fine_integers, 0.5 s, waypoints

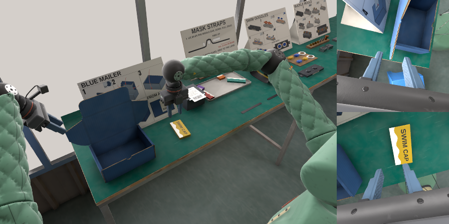R 678 66 136, 0 -1 -100, -19 -98 1, 38. L 801 497 228, -5 -51 -86, -100 10 0, 40. Base. Camera 78 538 782, 62 -45 -64, -62 -79 -4
67754,6642,13572,31214,-3043,-28,3842,80057,49748,22800,18121,-19984,5069,4000,0,0,0

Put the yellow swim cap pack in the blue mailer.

68297,3331,4538,31119,-3838,77,7642,80058,49762,22791,18121,-19982,5068,4000,0,-4,3
